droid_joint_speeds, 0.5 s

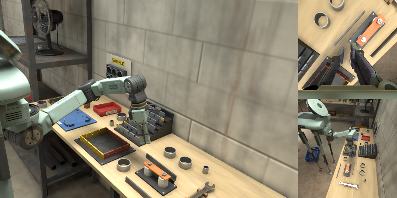R joints -16 104 65 103 79 100 -41, 612 -318 135, 15 -19 -97, -77 -64 1, 17. Torso joints 573. Camera -44 -997 697, 65 67 -37, 74 -67 7

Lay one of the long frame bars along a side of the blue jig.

[0.13, -0.17, 0.07, -0.20, 0.12, -0.15, 0.81, 0.86, 0.000]
